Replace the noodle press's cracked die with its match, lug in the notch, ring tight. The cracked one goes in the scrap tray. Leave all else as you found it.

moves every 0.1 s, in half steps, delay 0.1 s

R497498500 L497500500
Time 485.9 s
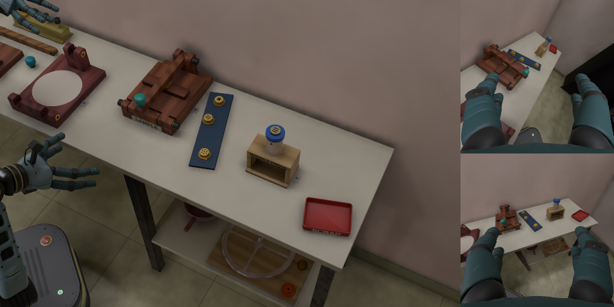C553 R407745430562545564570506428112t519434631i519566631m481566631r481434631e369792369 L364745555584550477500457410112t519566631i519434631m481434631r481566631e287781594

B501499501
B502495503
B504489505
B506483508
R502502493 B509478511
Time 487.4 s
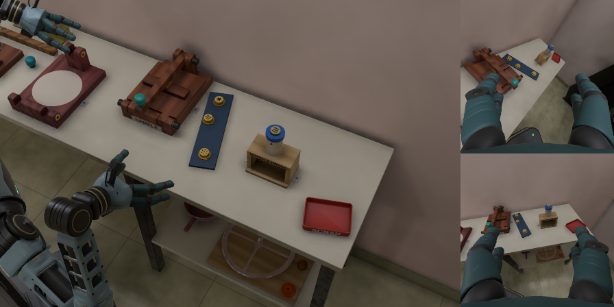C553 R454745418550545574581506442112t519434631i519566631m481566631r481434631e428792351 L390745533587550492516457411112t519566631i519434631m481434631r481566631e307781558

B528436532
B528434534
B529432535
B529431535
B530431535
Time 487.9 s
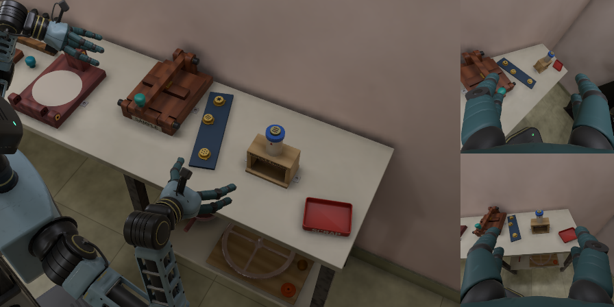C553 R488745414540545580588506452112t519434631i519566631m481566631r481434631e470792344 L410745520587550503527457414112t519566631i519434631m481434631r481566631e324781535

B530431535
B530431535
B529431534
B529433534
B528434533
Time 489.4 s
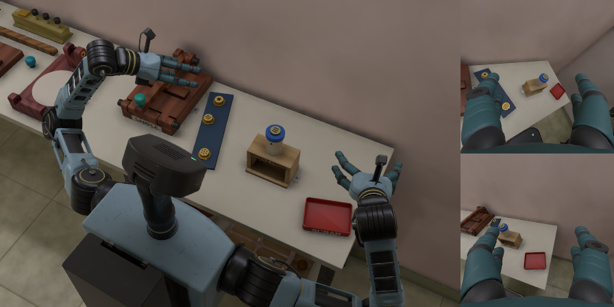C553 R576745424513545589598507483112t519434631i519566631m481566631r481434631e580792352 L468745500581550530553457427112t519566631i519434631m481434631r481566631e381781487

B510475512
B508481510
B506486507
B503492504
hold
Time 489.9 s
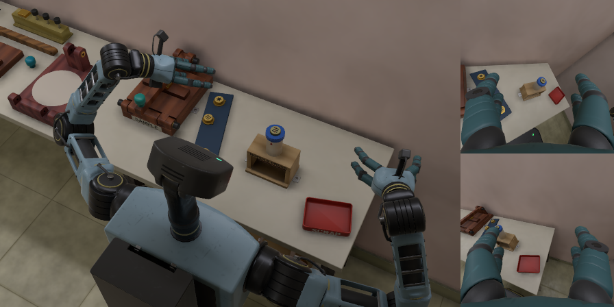C553 R584745427510545589599507486112t519434631i519566631m481566631r481434631e591792355 L474745499580550533556457429112t519566631i519434631m481434631r481566631e388781483

hold
hold
hold
hold
hold
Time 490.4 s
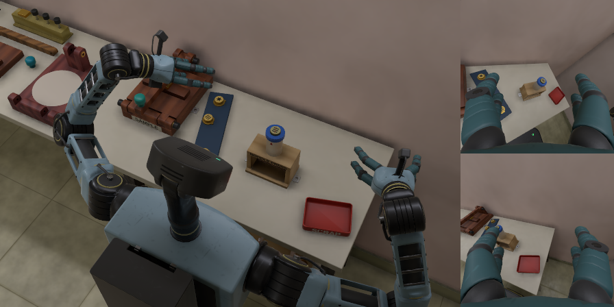C553 R584745427510545589599506486112t519434631i519566631m481566631r481434631e591792355 L474745499580550533555457429112t519566631i519434631m481434631r481566631e388781483

hold
hold
R494502508501504507500t500507500i500493500m500493500r500507500 L498502501501500502500t500493500i500507500m500507500r500493500
R488508520501508517500t500512500i500488500m500488500r500512500 L500506503501500504500t500488500i500512500m500512500r500488500
R479520544504518536500t500511500i500489500m500489500r500511500 L499510506t500488500i500512500m500512500r500488500
R470530564505526553500t500511499i500489499m500489499r500511499 L499512506499500506500t500489500i500511500m500511500r500489500
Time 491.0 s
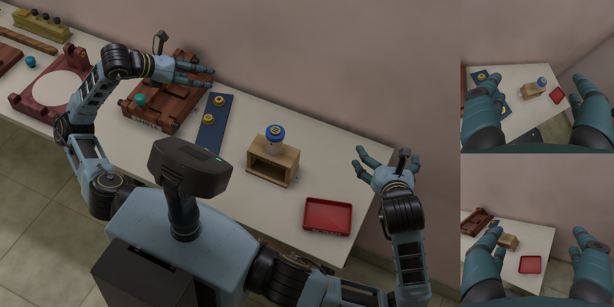C553 R583746429510545589598512483098t519443631i519558632m481558632r481442632e591791355 L474745500580551533556458428099t519557631i519442631m481442631r481558631e388781483

R459538589508536572500t500511500i500489500m500489500r500511500 L499516508501500507500t500489500i500511500m500511500r500489500
R449546605509544586500t500511500i500489500m500489500r500511500e507460489 L501520510502500512500t500489500i500511500m500511500r500489500
R443550610505550597500t500502500i500494500m500494500r500506500e513446510 L500524513502500514500t500489500i500511500m500511500r500489500
R442554608499554602500t500509500i500486500m500486500r500514500e519466563 L500526516502500514500t500489500i500511500m500511500r500489500
R440552603493560604500t500505500i500496500m500496500r500504500e514488626 L501530517501500517500t500489500i500511500m500511500r500489500
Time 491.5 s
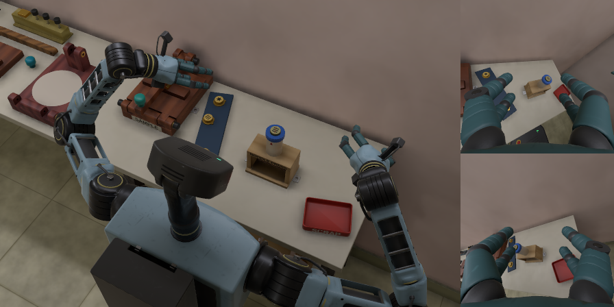C553 R574755449510547587566562458072t519456631i519544631m481544631r481456631e593784356 L474750502576556533559463428067t519540631i519458631m481458631r481542631e389781483

R433552600485564604500i500497500m500497500r500503500e504504664 L503532519501500517500t500495500i500510500m500510500r500489500
R426550593477568600500e486500676 L503534519503500519500t500495500i500505500m500505500r500495500
R424548584472572594500e471494668 L501536520501500520500t500499500i500501500m500501500r500499500
R424546574468576587500e465470642 L501538520502500522500t500493498i500508498m500508498r500492498
R427544566465578579500e466442609 L502538522502500522500t500499500i500503500m500503500r500498500
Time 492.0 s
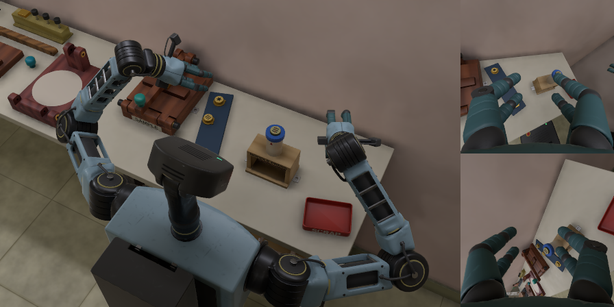C553 R560767469508567574482574435062t519461631i519539631m481539631r481461631e590783391 L475757507567566534563472428048t519531631i519467631m481467631r481533631e391781484

R434540558462580570500e471424581 L504538520502500522500t500494499i500509498m500509498r500491498
R438538554462580563500e467414567 L504538520502500522500t500502500i500499500m500499500r500501500e509496505
R441538552461582556500e459420566 L504538520502500522500t500502500r500502500e516500507
R441538552460584552500e447428570 L502538522501500520500
R441538552459588545500e437434571 L504534520501500520500
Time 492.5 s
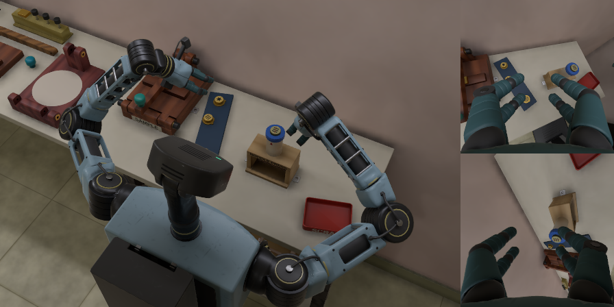C553 R546776482506588546419531451062t519461631i519539631m481539631r481461631e582766407 L475766512556575535567484428042t519530631i519471631m481471631r481529631e394781486

R440538553460590539500e425440573 L503534519503500519500
R440540553459594532500e412452576 L503532516503500519500
R440544550459598526500e401462575 L504532515501500517500e508494504
R446554545463600521500e405482567 L504530515500500516500e505490506
R455566537470600514500 L503526513502500514500e498488501
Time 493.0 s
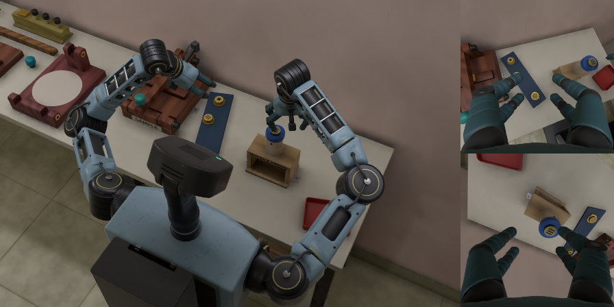C553 R534785492503599516400502505062t519461631i519539631m481539631r481461631e568757420 L476773516546582535568493427044t519530631i519470631m481470631r481530631e396781487

R471570524482588510500 L503520510502500512500
R485570510491572505500 L502514506502500509500
R496558501497552503500 L503510503501500507500
R500544497501536502500 L503508503
R500526497501522502500 L501506502500500503500
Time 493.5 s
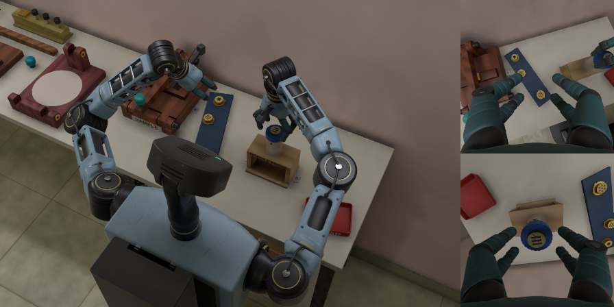C553 R528800497501600499423501564062t519461631i519539631m481539631r481461631e558761428 L476778519538585536569499427044t519530631i519470631m481470631r481530631e397779487

hold
hold
hold
hold
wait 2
R501498494 L501496494
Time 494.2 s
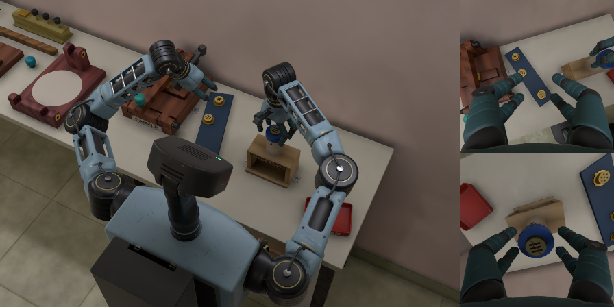C553 R528802497500600500428500569062t519461631i519539631m481539631r481461631e558762428 L476779520538586535569500427044t519530631i519470631m481470631r481530631e397779487

R502498493 L502496493
hold
R502498496 L502498496
hold
hold
R499500496t500505500i500496500m500496500r500504500
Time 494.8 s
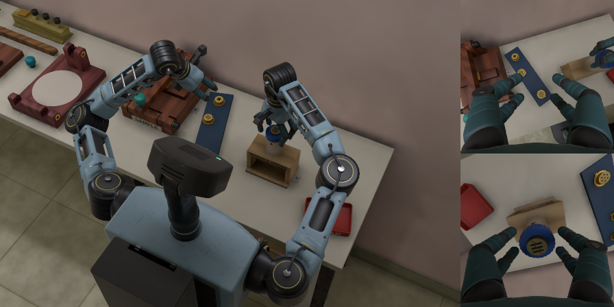C553 R528802497500600500428500569062t519461631i519539631m481539631r481461631e559762428 L476779519538586535569500427044t519530631i519470631m481470631r481530631e397779487

Rt500512500i500488500m500488500r500512500
R501502494t500512500
R501500494500498500500t500507500i500489500m500489500r500511500
Rt500508498i500487497m500487497r500513497
R500500497500494500500t500520493i500471489m500469489r500530489
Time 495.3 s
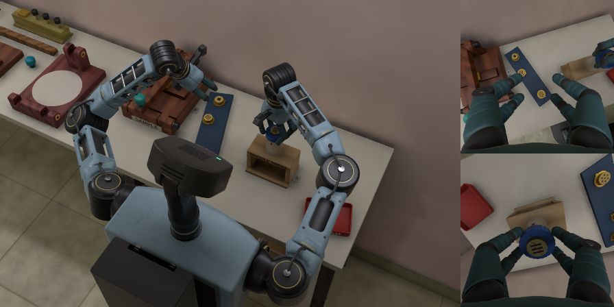C553 R528802496500600500427500569040t519472631i519528632m481530632r481471632e559762427 L476779519538586535569500427044t519530631i519470631m481470631r481530631e397779487

R500500497500478500500t500523491i500467486m500464485r500535485
R500498497500452500500t500520493i500471488m500468487r500531487
R500498497500414500500t499518494i500472489m500469488r500530488
R499498496500382500500m500470488
R499498496500360500500t499520493i500469487m500467486r500533486
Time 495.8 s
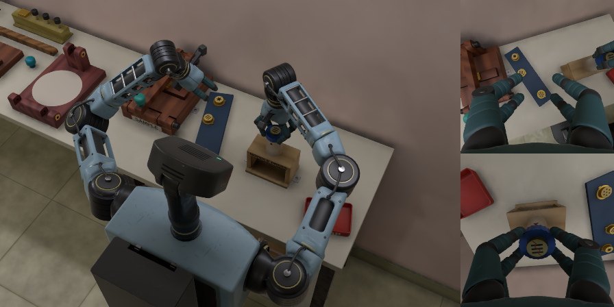C553 R528803496500600500409500541035t519475630i519526631m481528631r481472631e559762427 L476779519538586535569500427044t519530631i519470631m481470631r481530631e397779487

R499498496500352500500t499522492i500466485m500464484r500536484
R497496497500350500500t500523492i500465484m500462483r500537483
R497496497500352500500m500463483
R497496497500352500500t499522492r500536483
R497496497500350500500i500466485m500464484r500536484
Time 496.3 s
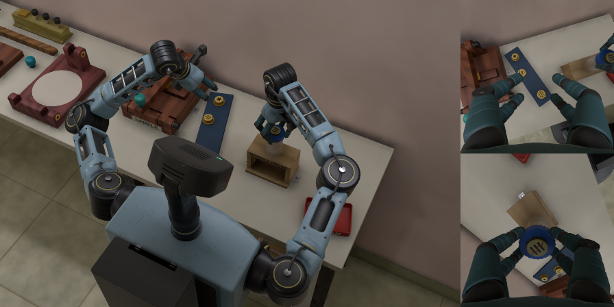C553 R528803496500600500421500438035t520475630i519526631m481527631r481472631e559763428 L476779519538586535569500427044t519530631i519470631m481470631r481530631e397779487

R497496497502350499500
R496496495502350499500
R496496495500350500500
R496496495500350500500
R496496495500350500500
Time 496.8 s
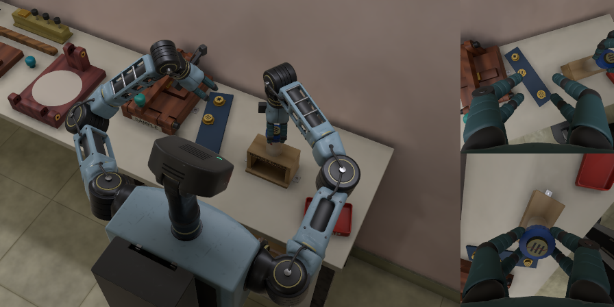C553 R528803497500600500520500402035t519475630i519526631m481527631r481473631e559763428 L476779519538586535569500427044t519530631i519470631m481470631r481530631e397779487

R496496493500350500500
R496496493500350500500
R496496493500350500500
R496496493500350500500
R496496493500350500500
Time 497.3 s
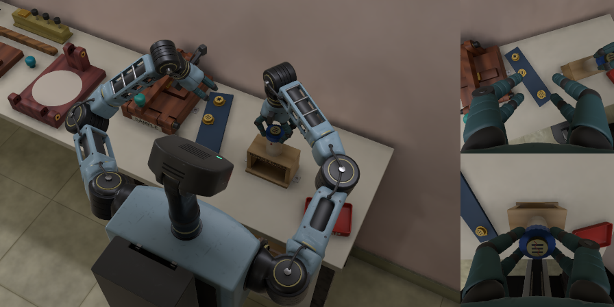C553 R528802497500600500597500474035t519475630i519526631m481527631r481473631e559763428 L476779519538586535569500427044t519530631i519470631m481470631r481530631e397779487

R499496493500350500500
R499496493500350500500t499521493i501467485m501465485r501535485
R499496493500352500500
R499496493500352500500
R499496493500350500500
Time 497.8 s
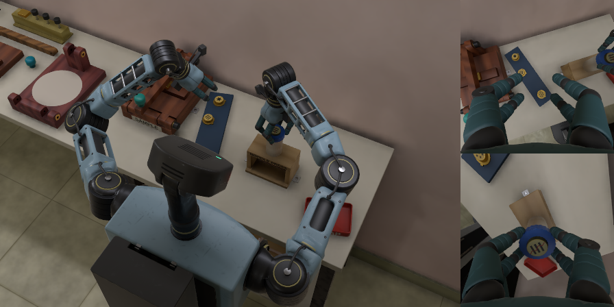C553 R528802497501600500566500575035t519475630i519526631m481528631r481473631e559763428 L476779519538586535569500427044t519530631i519470631m481470631r481530631e397779487

R501496494500354500500
R501496494500370500500
R501498494500394500500
R501498494500432500500
hold
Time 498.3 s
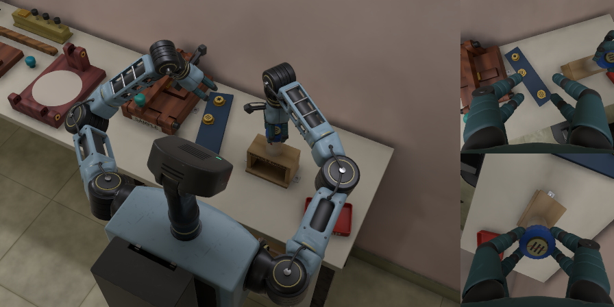C553 R528802496500600500477500597035t519475630i519526631m481528631r481473631e559764428 L476779519538586535569500427044t519530631i519470631m481470631r481530631e397779487

hold
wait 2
Rt499515495i501474490m501473490r501527490
R501498494500504500500t500505499i500491498m500490498r500510498
R501498494500514500500t500499500i500501500m500501500r500499500
R502498496500528500500t500497500i500503500m500503500r500497500
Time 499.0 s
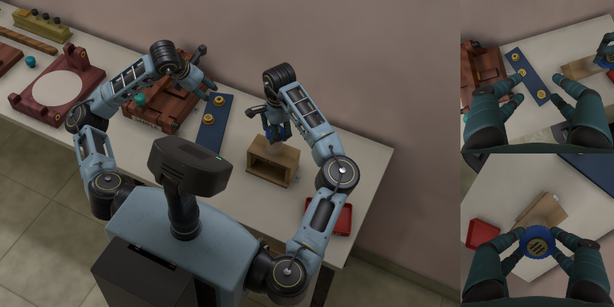C553 R528802496500600500469500595037t519474630i519528631m481529631r481472631e559764428 L476779519538586535569500427044t519530631i519470631m481470631r481530631e397779487

R500498497500568500500t500495500i500504500m500504500r500495500
R500498497500608500500t500492501i500506500m500505500r500493500
R500498497500636500500i500506500r500495500
R500498497501646502500t499496501i500504500m500502500
R500498497501650502500i500501500r500499500
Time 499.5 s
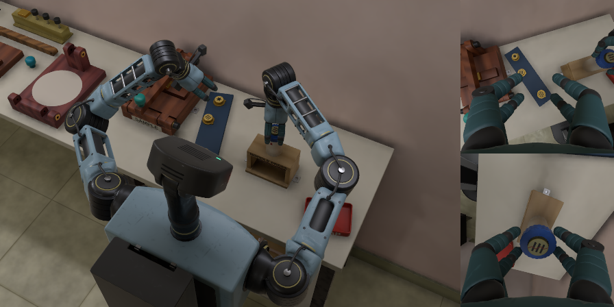C553 R528802496500600500533500594052t519466631i519534631m481535631r481466631e558763428 L476779519538586535569500427044t519530631i519470631m481470631r481530631e397779487

R502500496501650502500
R502500496500650500500
R502500496500650500500
R500498497500650500500
R500498497502652499500
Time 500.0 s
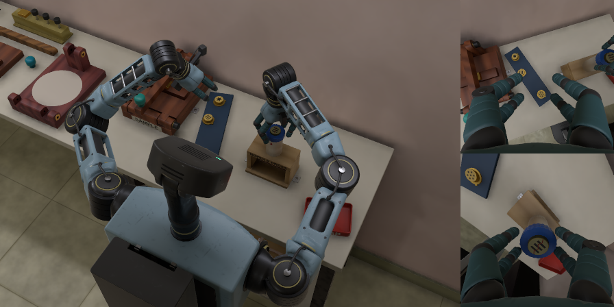C553 R528802496500600500599500512053t518465631i519535631m481535631r481465631e559763428 L476779519538586535569500427044t519530631i519470631m481470631r481530631e397779487

R500498497502652499500
R502498496500650500500
R502498496501650502500
R502500496501650502500
R500500497500650500500
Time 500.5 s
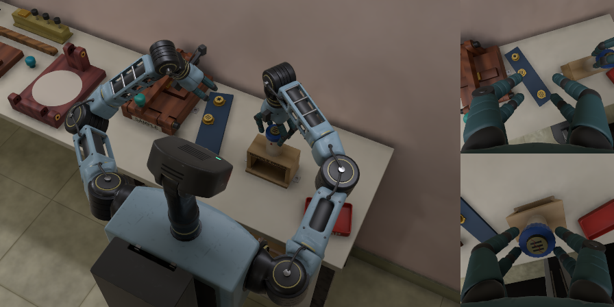C553 R528802496500600500554500416053t518465631i519535631m481535631r481465631e559762427 L476779519538586535569500427044t519530631i519470631m481470631r481530631e397779487

R500498497500650500500
R499498498500650500500
R500498497500650500500
R500500497500650500500
R502500496500650500500
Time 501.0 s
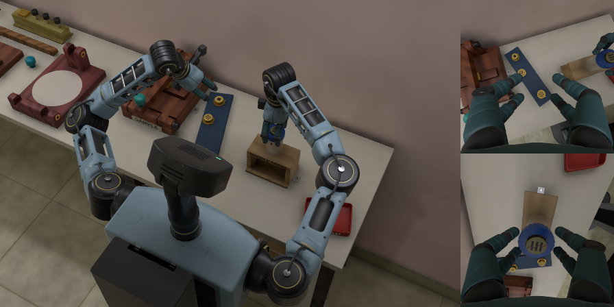C553 R528802496500600500448500414053t518465631i519535631m481535631r481465631e559762427 L476779519538586535569500427044t519530631i519470631m481470631r481530631e397779487

R502500496500650500500
R502498496501652502500
R500498497501652502500
R500498497501650502500
R500498497500640500500
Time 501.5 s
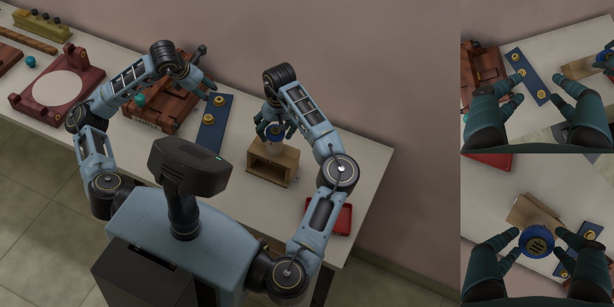C553 R528802496500600500400500510053t518465631i519535631m481535631r481465631e559761427 L476779519538586535569500427044t519530631i519470631m481470631r481530631e397779487

R500498497500626500500
R500500497500586500500
hold
R502500496
hold
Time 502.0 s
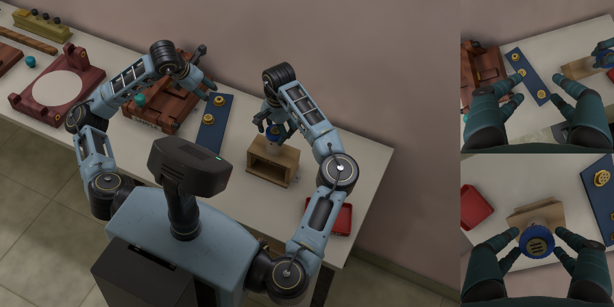C553 R528802496500600500430500571053t518465631i519535631m481535631r481465631e559761427 L476779519538586535569500427044t519530631i519470631m481470631r481530631e397779487

hold
hold
Rt500505500i500495500m500495500r500505500
R500498497500496500500
R500498497500488500500t500505500i500495500m500495500r500505500
R500498497500472500500t500505500i500495500m500495500r500505500
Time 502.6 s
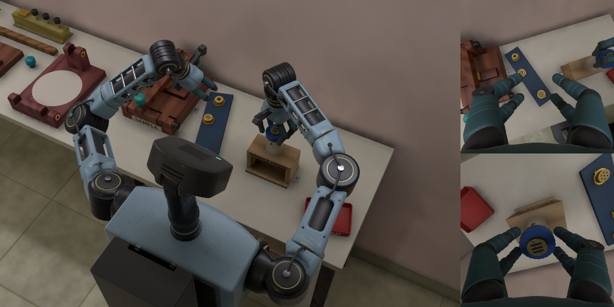C553 R528802496500600500429500570046t518469631i519531631m481532631r481469631e559761427 L476779519538586535569500427044t519530631i519470631m481470631r481530631e397779487

R500498497500434500500t500505500i500495500m500495500r500501500
R500500497500394500500t500501500i500499500m500498500r500502500
R500500497500364500500t500513497i500481495m500480495r500521495
R500498497500354500500t500524491i500466486m500465485r500537485
R500498497500350500500t500528488i500461481m500460480r500542480
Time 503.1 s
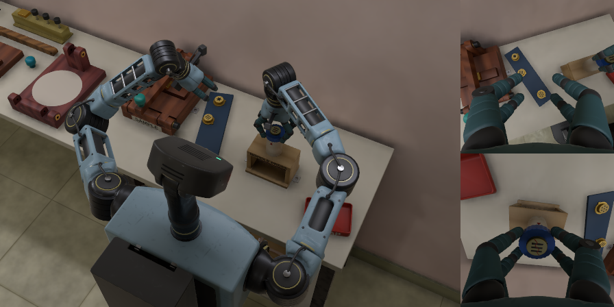C553 R528802496500600500401500514037t519473631i519526631m481528631r481471631e559761427 L476779519538586535569500427044t519530631i519470631m481470631r481530631e397779487

R499498496500350500500t500524491i500467485m500465484r500536484
R499498496500348500500t499520493i500470488m500469487r500531488
R497498497500348500500t499518494i500473489m500471489r500529489
R497498497500348500500t499516494i500475490m500473490r500527490
R496498495500350500500t499516495i500476491m500474491r500526491
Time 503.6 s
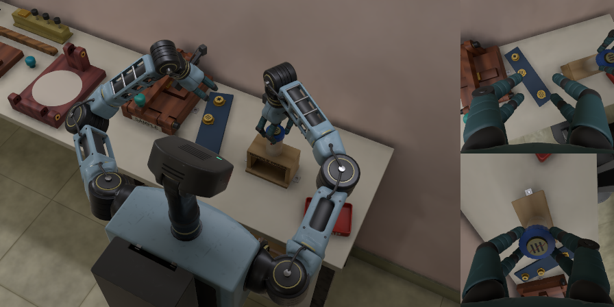C553 R528802496500600500444500417035t519474630i519526631m481527631r481472631e559762427 L476779519538586535569500427044t519530631i519470631m481470631r481530631e397779487

R496498495502350499500m500475491
R496496495502350499500t499518495i500474491m500473490r500528490
R496496495500348500500t499518494i500473489m500472489r500529489
R496498495500348500500
R496498495500350500500
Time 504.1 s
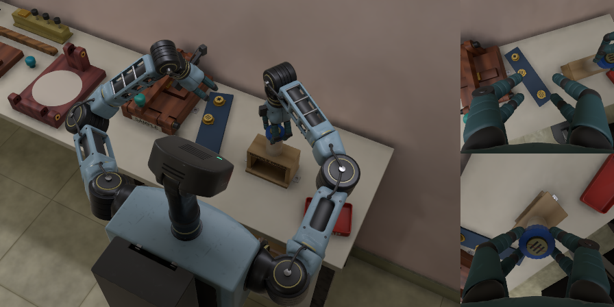C553 R528802497500600500550500414036t519474630i519526631m481527631r481472631e559762428 L476779519538586535569500427044t519530631i519470631m481470631r481530631e397779487

R498496494500350500500
R496496493500350500500
R496496493500348500500
R498496494500348500500
R499496493500348500500i501472489m501471488r501529489
